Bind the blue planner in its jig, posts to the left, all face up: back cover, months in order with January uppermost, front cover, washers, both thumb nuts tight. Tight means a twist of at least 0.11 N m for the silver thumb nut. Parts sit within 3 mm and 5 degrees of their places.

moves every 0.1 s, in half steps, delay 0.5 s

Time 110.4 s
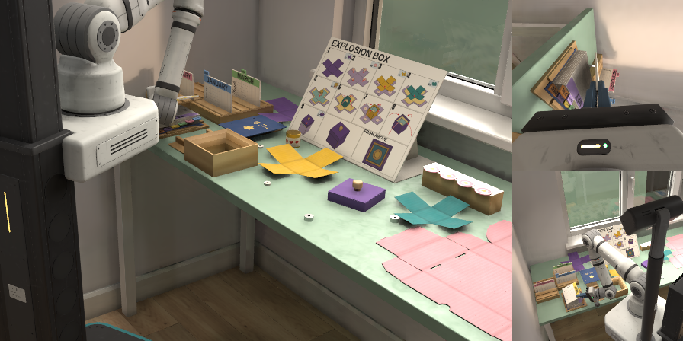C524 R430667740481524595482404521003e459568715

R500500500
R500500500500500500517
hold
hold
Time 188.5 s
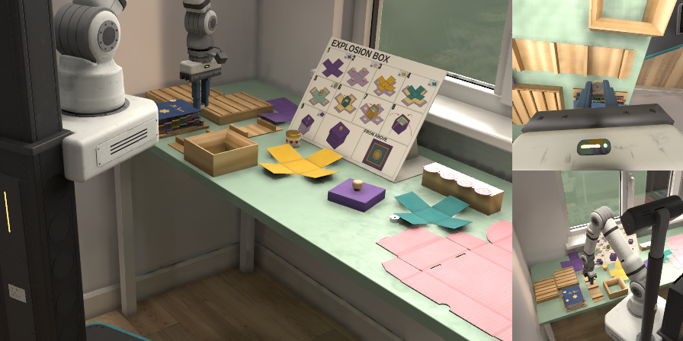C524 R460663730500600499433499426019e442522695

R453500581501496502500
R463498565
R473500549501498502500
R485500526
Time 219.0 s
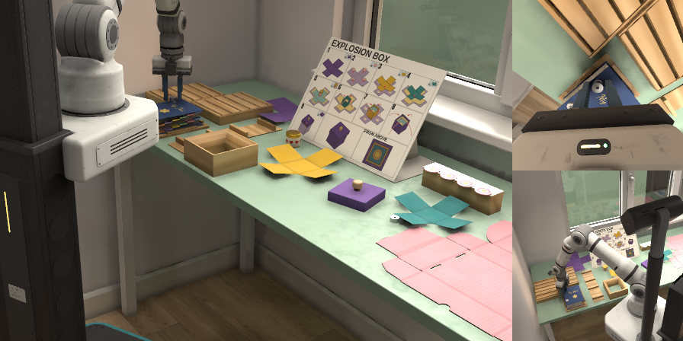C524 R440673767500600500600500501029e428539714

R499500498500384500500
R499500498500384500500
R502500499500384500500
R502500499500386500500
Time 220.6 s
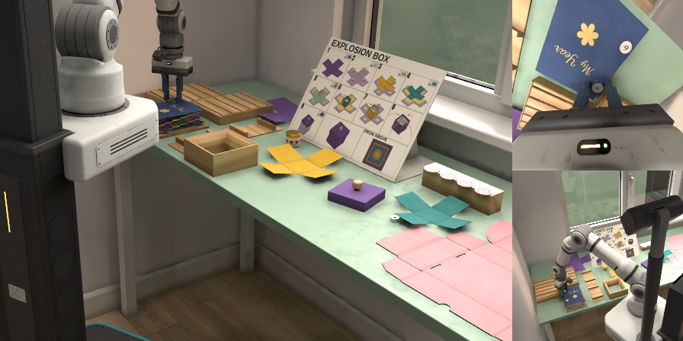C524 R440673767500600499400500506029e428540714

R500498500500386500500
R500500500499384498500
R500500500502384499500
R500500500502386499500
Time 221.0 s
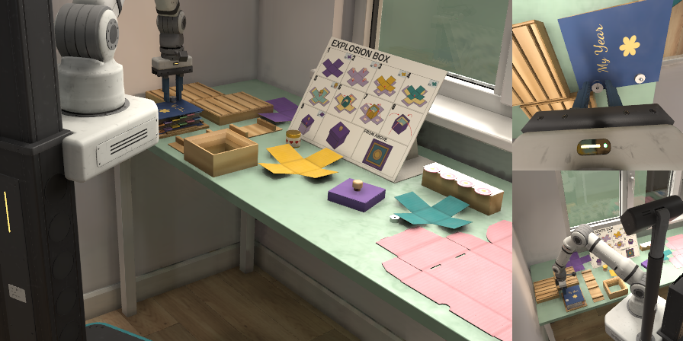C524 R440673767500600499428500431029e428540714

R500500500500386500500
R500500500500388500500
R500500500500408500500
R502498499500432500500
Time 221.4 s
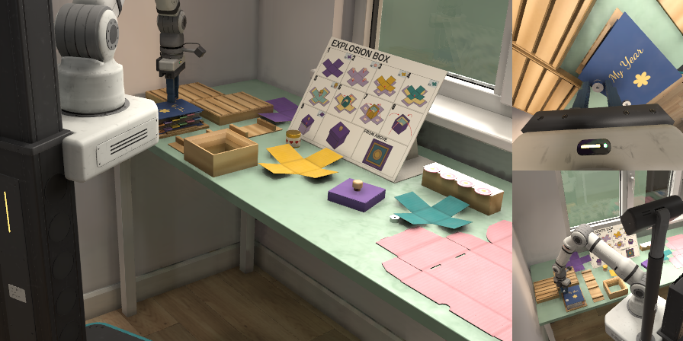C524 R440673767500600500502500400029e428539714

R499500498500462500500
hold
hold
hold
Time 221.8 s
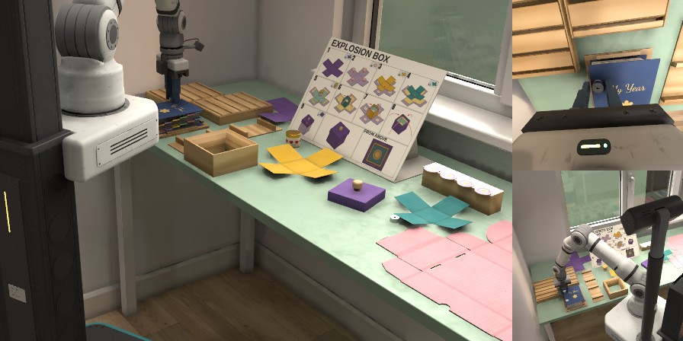C524 R440673767500600500573500431029e428540714

R500498500500500500471
hold
hold
R500500500
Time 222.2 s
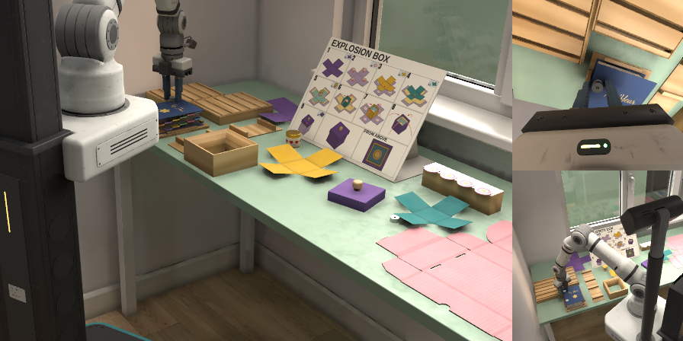C524 R440673767500600500587500450029e428540714

hold
hold
hold
hold
R500500500500524500500
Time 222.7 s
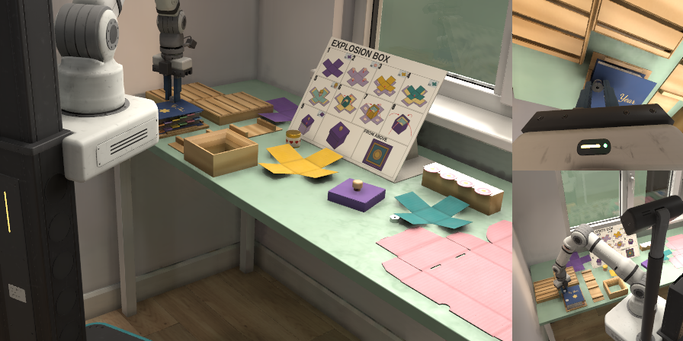C524 R440673767500600500587500450020e428539714

R500500500500550500500
R500500500500580500500
R500500500500602500500
R500500500500614500500
R500500500500616500500
R500500500500616500500
R500500500500616500500
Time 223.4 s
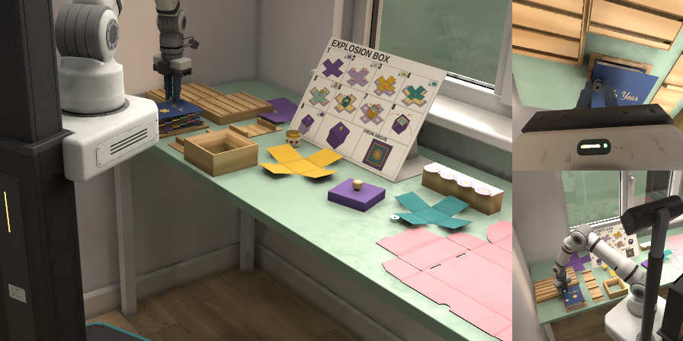C524 R440673767500600500573500432020e428539714

R502500499500616500500
R502500499500616500500
R502500499500616500500
R502500499498616501500
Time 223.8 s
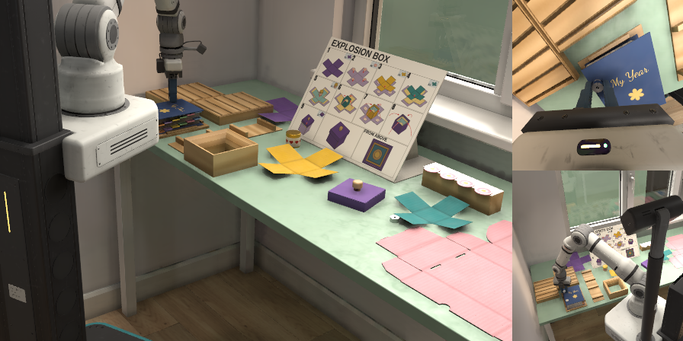C524 R440673767500600500501500400020e428539714

R500500500498616501500
R500500500500616500500
R500500500500616500500
R500500500500616500500
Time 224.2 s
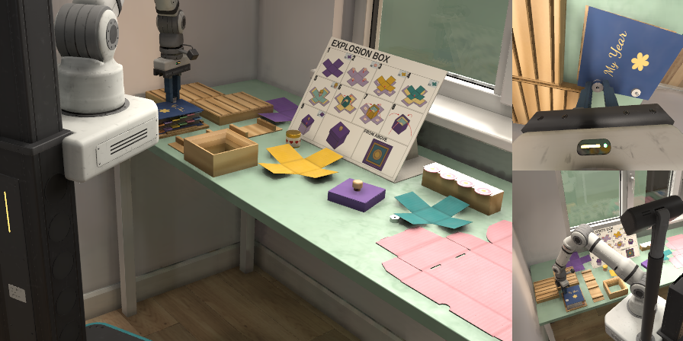C524 R440673767501600500427500431020e428539714

R500500500500616500500
R500502500500616500500
R500502500500616500500
R500500500500616500500
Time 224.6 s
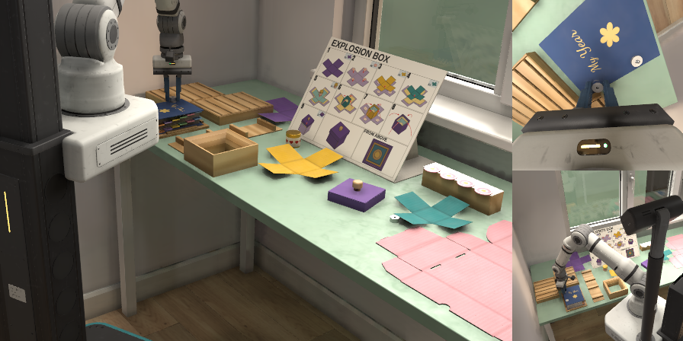C524 R440673767500600499400500507020e428540714

R500500500501616502500
R500500500501616502500
R500500500500618500500
R500500500500618500500
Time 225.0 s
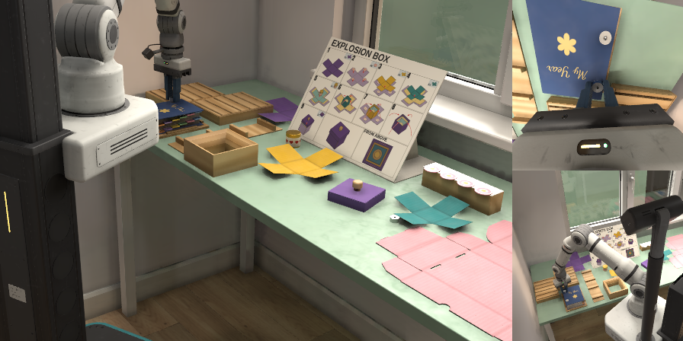C524 R440673767500600499438501578019e428540714

R500500500500618500500
R500500500500614500500
R500500500500594500500
R500500500500570500500
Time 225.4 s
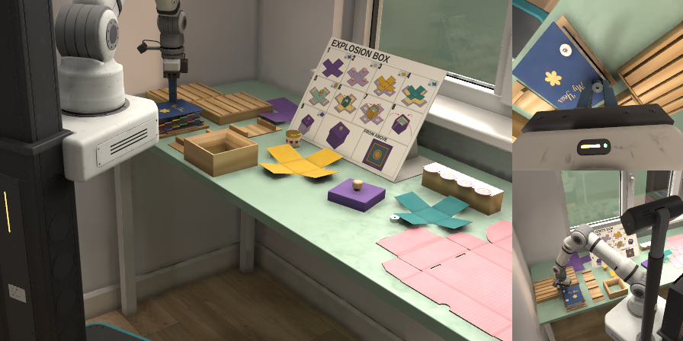C524 R440673767500600500515500599019e428540714

R500500500500538500500
R500500500500514500500
hold
hold
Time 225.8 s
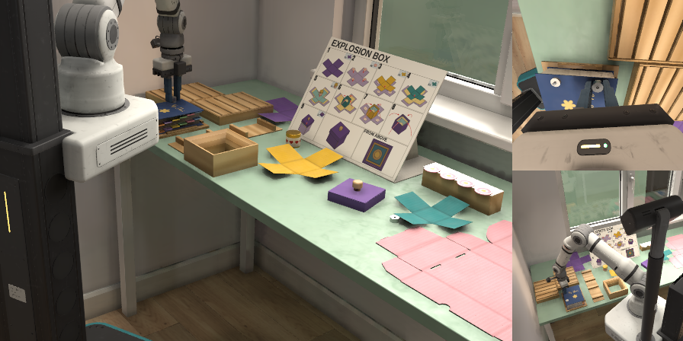C524 R440673767500600500582500557021e428540714

R500500500500500500511
hold
hold
hold
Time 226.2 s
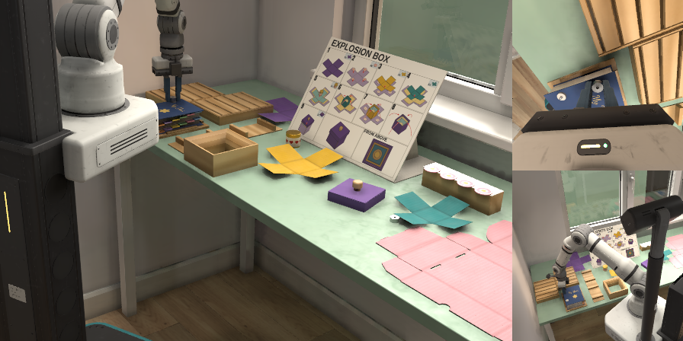C524 R440673767500600500593500536019e428540714

hold
hold
hold
hold
R500484500
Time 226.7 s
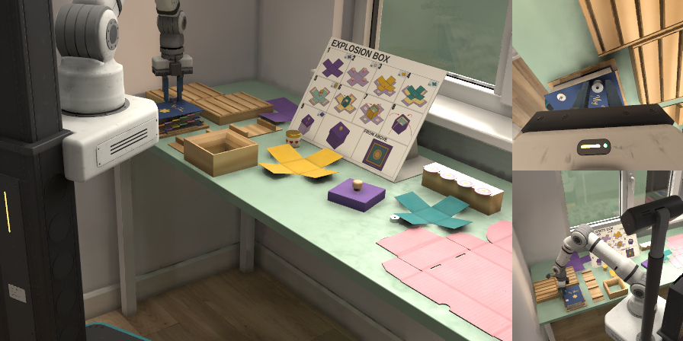C524 R440673767500600500593500536030e428540714

R503468497500498500500
R519458476500494500500
R540462454500488500500
R560474432500482500500
R573490419500478500500
R576498413500478500500
R578498412500478500500
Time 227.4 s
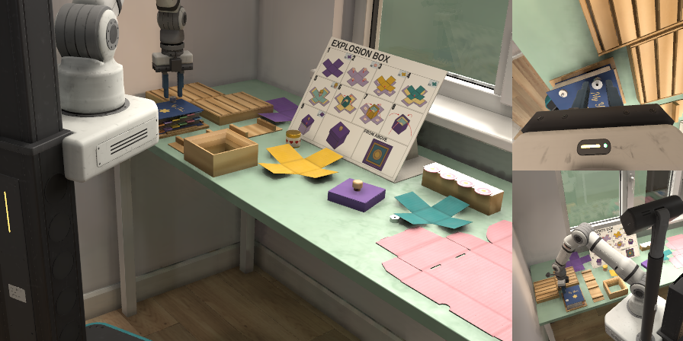C524 R441668765500600500592500538030e428536711

R576498411500476500500
R576498411499476498500
R575500412499478498500
R576498413499478498500
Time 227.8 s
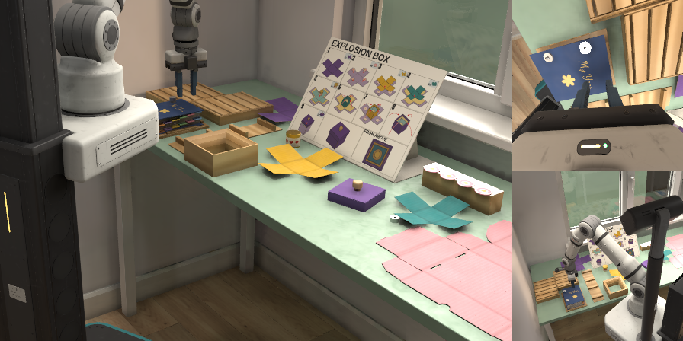C524 R455665750500600500586500551030e437528703

R576498413500476500500
R578498412499476498500
R578500412499478498500
R576500413499478498500
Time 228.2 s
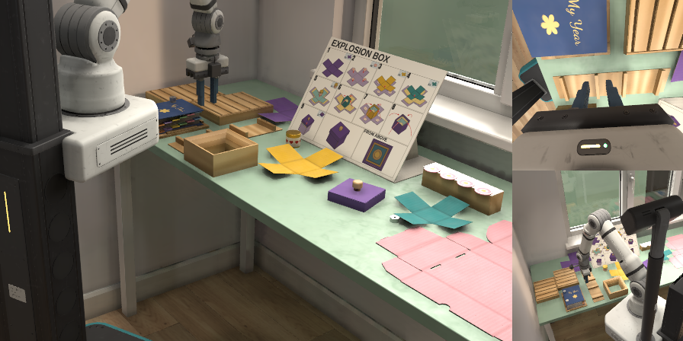C524 R471664731500600500577500564030e448525694

R575498412500476500500
R576498411499476498500
R576498411499476498500
R576500413499478498500
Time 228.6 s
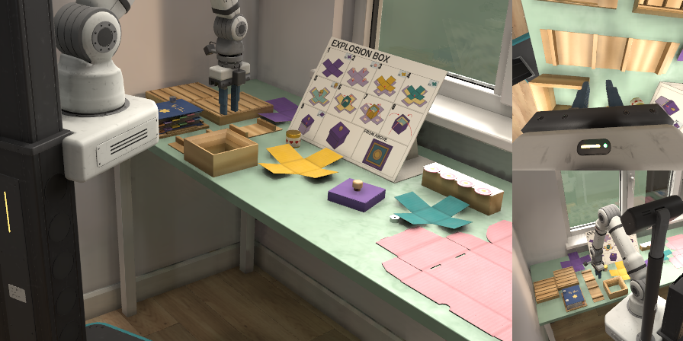C524 R486664714500600500565500576030e459523684

R576500413499478498500
R578500412499476498500
R578498412500476500500
R575498412498476501500
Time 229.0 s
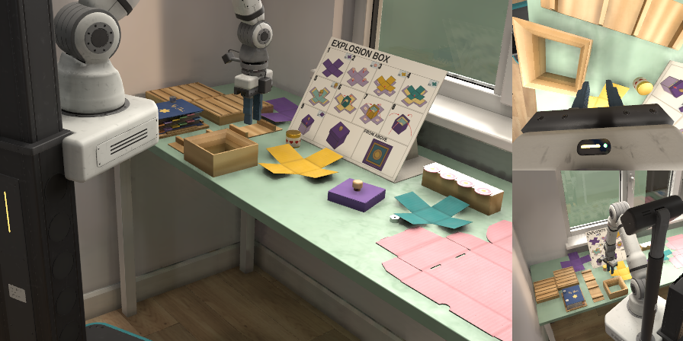C524 R502664695500600500551500586030e469523672

R575500412499478498500
R576500413499478498500
R578498412499476498500
R578500412499476498500
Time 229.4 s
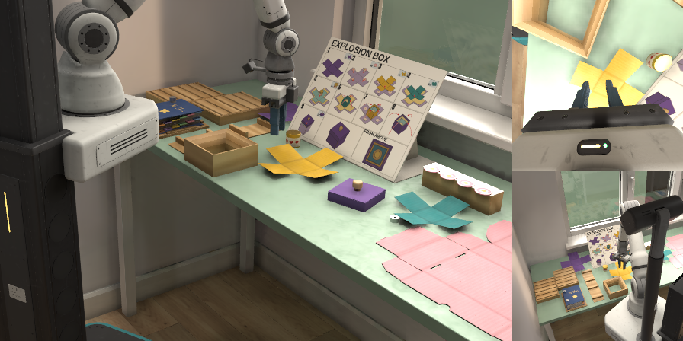C524 R518664677500600501536500593030e478524660

R575500412499478498500
R575500412499478498500
R576498413499476498500
R576500413500476500500
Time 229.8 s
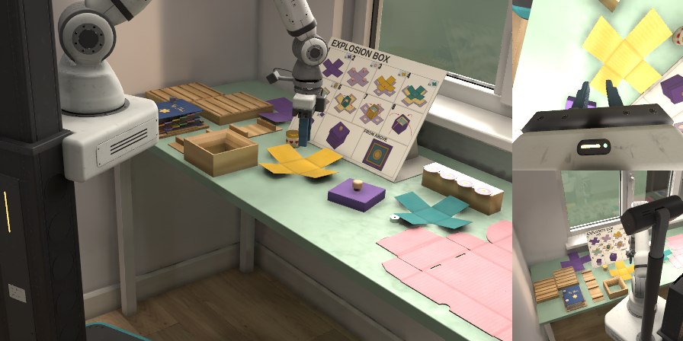C524 R534664659499600500520500598030e485528648

R576500413500478500500
R575500412499478498500
R575500412499478498500
R575504415499478498500
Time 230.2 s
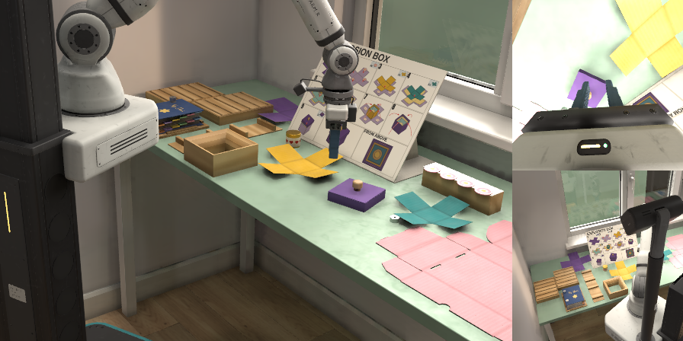C524 R550664641500600500503500600030e491534637

R568520423500480500500
R556542436499482498500
R535564458499488498500
R519574479499494498500
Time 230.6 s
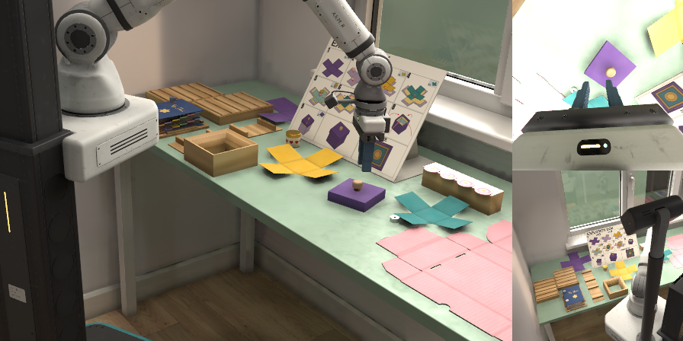C524 R565664623500600500487500599030e497543626

R506564495
R502546499
R500522500
hold
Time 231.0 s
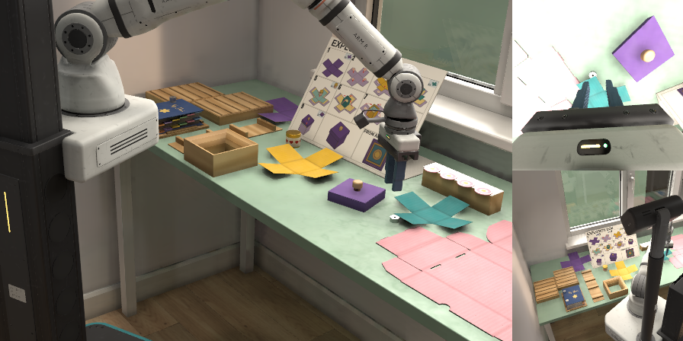C524 R577671610500600500475500597030e504558619

hold
R498500501
R498502501
R494510499
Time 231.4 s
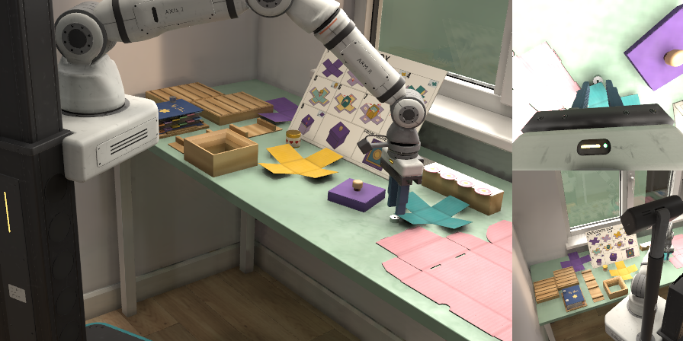C524 R578681609500600500474500597030e506566618

R489520499
R492526499
R497526500
R500516500
hold
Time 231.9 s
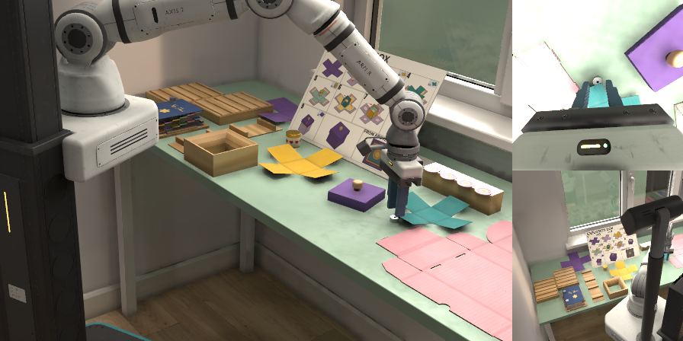C524 R578682609500600500474500597030e506566618

R500500500
R500500500
R500500500500500500470
hold
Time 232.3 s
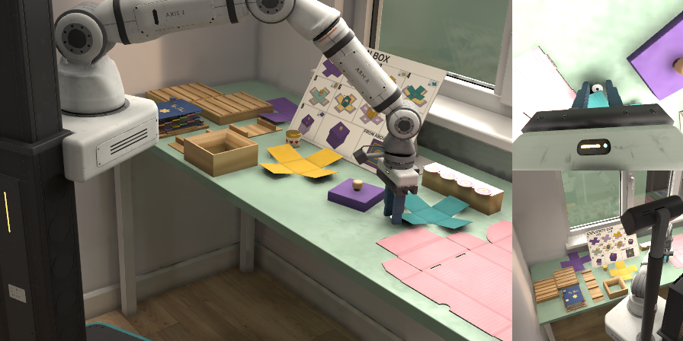C524 R577687609500600500474500597030e507569618

hold
hold
hold
hold
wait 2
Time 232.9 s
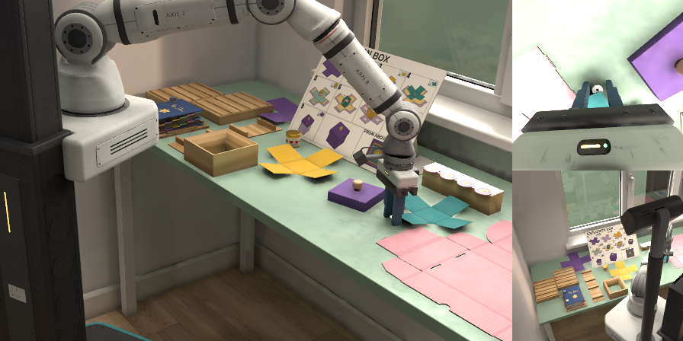C524 R577687609500600500474500597025e507569618

R487498497
R478490495
R482462494
R490432498
R488408507501496502500
R477402522501488502500
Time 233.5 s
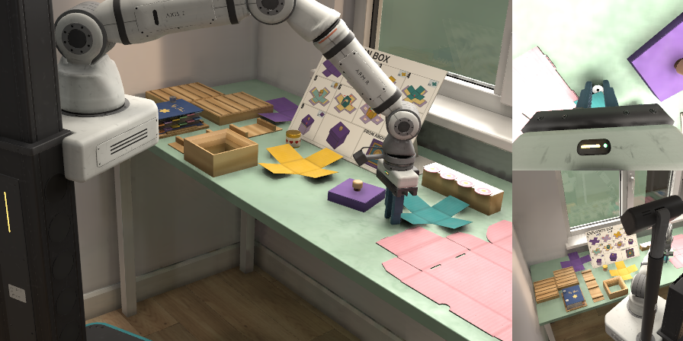C524 R576687609500600500474500597020e507568618

R456424544500476500500
R437458565500466500500
R425484575498460501500
R423494577498460501500
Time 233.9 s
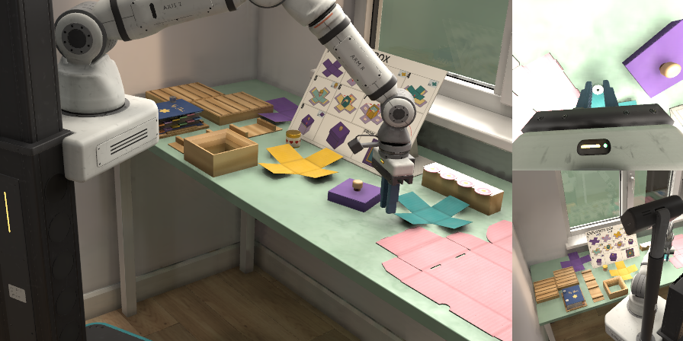C524 R572675608500600500473500596020e503556618

R422498578501460502500
R422498578501460502500
R423498577500460500500
R423498577500458500500
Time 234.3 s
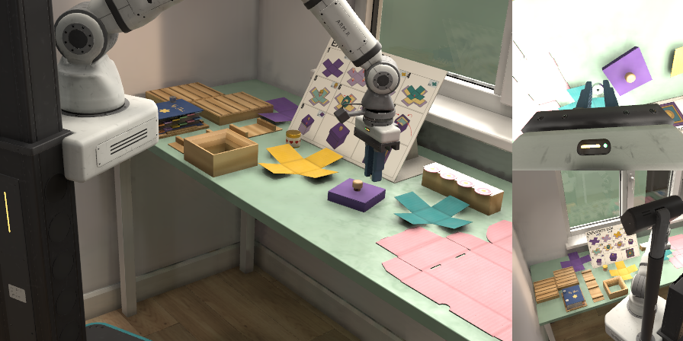C524 R561664620500600500453500588020e496540625

R422498578501458502500
R422498578501460502500
R423498577500460500500
R423500577500460500500
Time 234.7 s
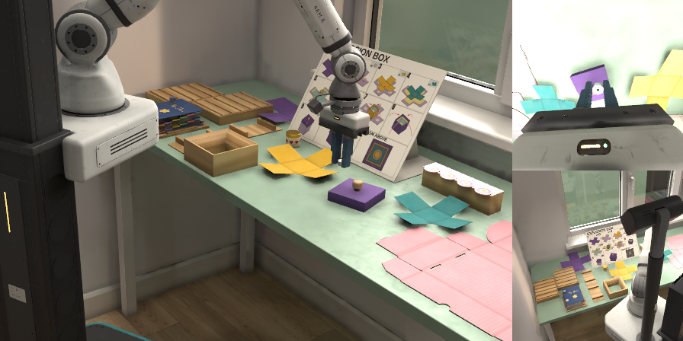C524 R545664636501600500430501571020e490531634

R423498577501460502500
R422498578501460502500
R422498578500460500500
R420500576500460500500
